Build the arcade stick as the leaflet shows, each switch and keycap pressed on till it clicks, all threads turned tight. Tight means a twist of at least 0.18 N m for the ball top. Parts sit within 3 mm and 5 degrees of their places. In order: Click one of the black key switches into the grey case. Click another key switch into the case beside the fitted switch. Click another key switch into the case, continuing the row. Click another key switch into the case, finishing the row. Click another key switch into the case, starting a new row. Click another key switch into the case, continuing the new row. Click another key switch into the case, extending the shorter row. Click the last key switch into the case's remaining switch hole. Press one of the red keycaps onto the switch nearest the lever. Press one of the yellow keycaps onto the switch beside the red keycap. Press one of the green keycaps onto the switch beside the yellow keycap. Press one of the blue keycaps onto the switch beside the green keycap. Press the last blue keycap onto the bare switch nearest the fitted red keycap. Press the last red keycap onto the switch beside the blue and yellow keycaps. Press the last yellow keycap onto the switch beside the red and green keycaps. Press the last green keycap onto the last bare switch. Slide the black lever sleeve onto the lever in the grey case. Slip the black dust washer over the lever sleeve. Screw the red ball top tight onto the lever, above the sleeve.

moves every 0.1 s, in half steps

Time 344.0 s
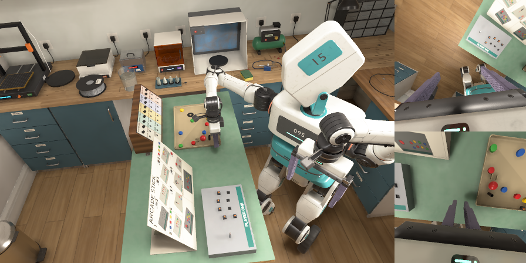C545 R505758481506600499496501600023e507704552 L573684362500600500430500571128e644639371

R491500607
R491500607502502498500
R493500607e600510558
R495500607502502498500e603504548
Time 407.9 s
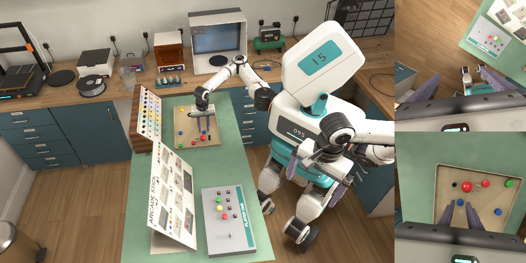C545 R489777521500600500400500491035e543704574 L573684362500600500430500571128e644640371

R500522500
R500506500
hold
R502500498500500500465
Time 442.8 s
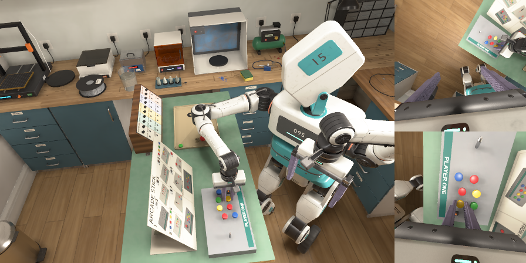C545 R515769406500600500400500491022e489705476 L573684362500600500430500571128e644639371

R500514500
R500518500
R500522500
R500510502
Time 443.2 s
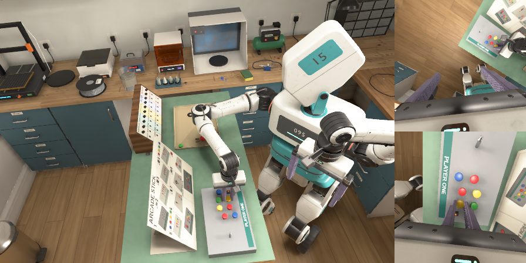C545 R515769406500600500400500491022e489705476 L573684363500600500430500571128e644639371

R500498500
R500496500
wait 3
R500496500500500500510
R500496500500500500507
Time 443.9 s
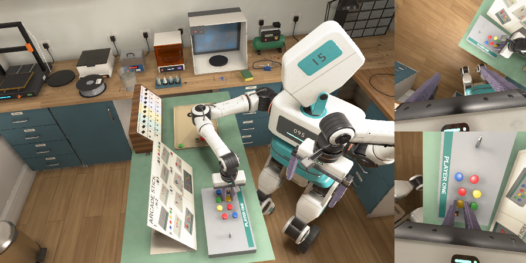C545 R515769406500600500400500491022e489705476 L572684362500600500430500571128e644639371

hold
hold
R498496502
R495480509
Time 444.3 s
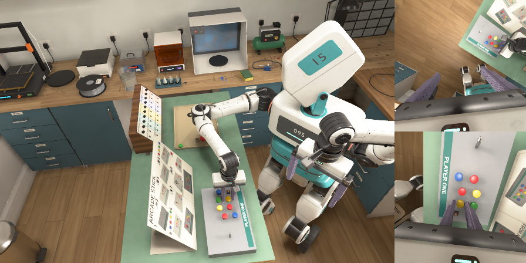C545 R515768406500600500400500491029e489705476 L573684362500600500430500571128e644639371

R486462521
R469462547
R453470573
R444484588
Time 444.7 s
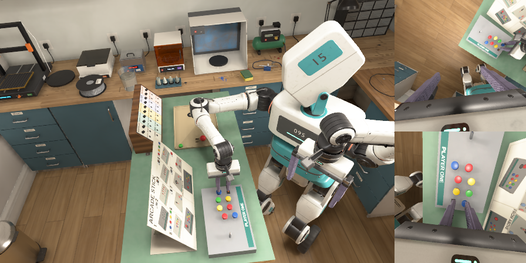C545 R508760416500600500400500491029e486702487 L573685362500600500430500571128e644639371

R443494590
R443498590
R443500590
R443500590
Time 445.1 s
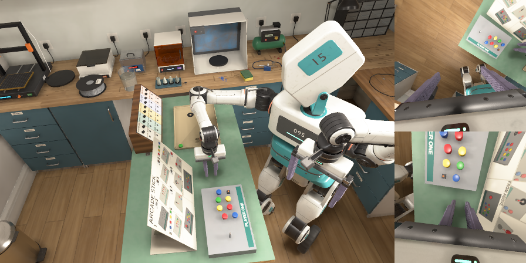C545 R495760436500600500400500491029e486703510 L573684362500600500430500571128e644639371

R443500590e521496592
R443500590
R443500590
R443500590
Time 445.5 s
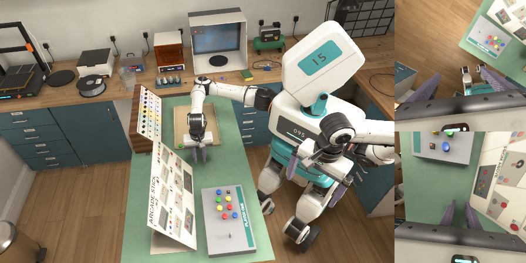C545 R483760456500600500400500491029e492703530 L573684362500600500430500571128e644640371

R441500590
R441500590
R443502590
R443504590
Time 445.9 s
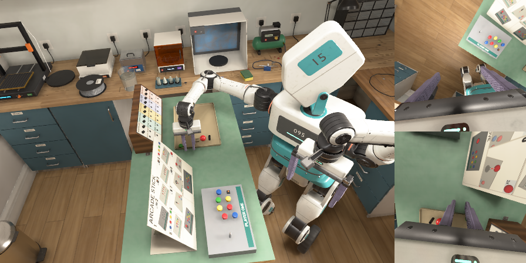C545 R470760476500600500400500491029e500704544 L573684362500600500430500571128e644640371

R442510588
R446526584
R453542573
R469548547
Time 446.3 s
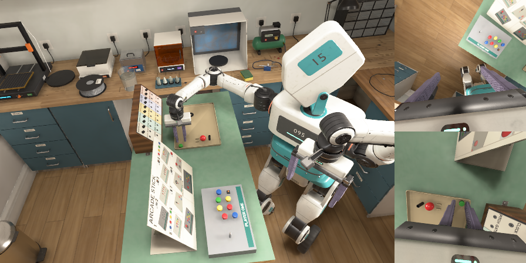C545 R458765494501600500400501491029e506705551 L573684362500600500430500571128e644640371

R484544524
R495528509
hold
hold
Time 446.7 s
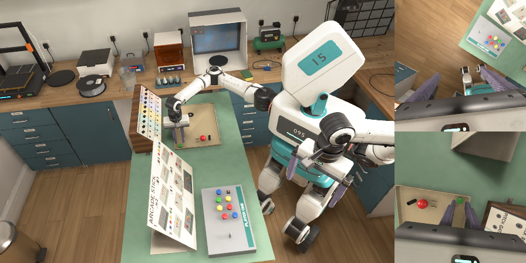C545 R456772497500600500400500491029e507705552 L573684362500600500430500571128e644640371

hold
hold
R502518500
R504536500
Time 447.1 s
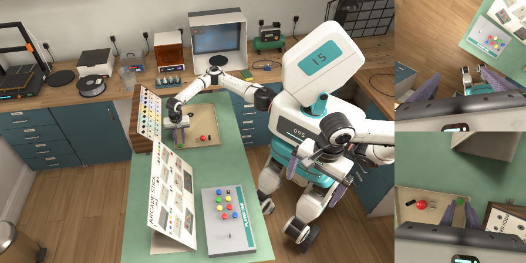C545 R456774497500600500400500491029e507705552 L573684362500600500430500571128e644640371

R504542502
R502536502
R500520500
hold
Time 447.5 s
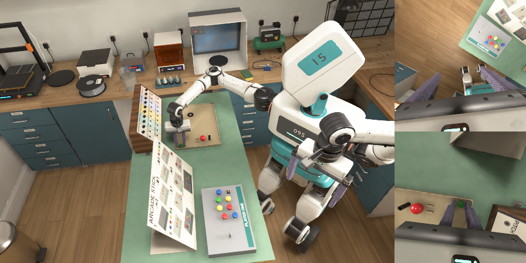C545 R457780497500600500400500491029e507705552 L573684362500600500430500571128e644640371

R500500500
R500500500500500500471
hold
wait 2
R500496500
